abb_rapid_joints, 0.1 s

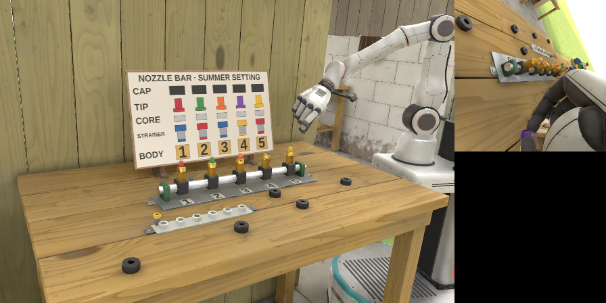R joints 16 -7 130 53 42 -136, 570 -20 113, 40 -15 -91, 58 81 12, 1, tips 25 50 155, 26 81 157, 9 64 89, -15 61 79, -31 59 72. Torso joints 426. Base. Camera 1188 1381 467, -22 -93 -29, -98 21 5
MoveAbsJ [16.2,-7.2,130.0,53.3,42.3,-135.7], vmax, fine, tool0;
g_MoveTo 0.9;
Set_thumb [24.8,50.1,155.0];
Set_index [25.9,80.9,157.1];
Set_middle [9.2,63.7,88.9];
Set_ring [-14.6,60.9,79.2];
Set_little [-31.2,59.4,72.4];
Set_torso [426.1];
Set_base [0.0,0.0,0.0];

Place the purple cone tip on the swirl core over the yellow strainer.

MoveAbsJ [8.3,-8.1,128.0,48.0,38.7,-122.8], vmax, fine, tool0;
g_MoveTo 0.5;
Set_thumb [26.1,57.1,152.0];
Set_index [26.8,74.9,154.5];
Set_middle [9.2,63.8,88.9];
Set_ring [-14.1,60.7,79.2];
Set_little [-30.5,59.3,72.5];
Set_base [-0.2,0.2,0.0];
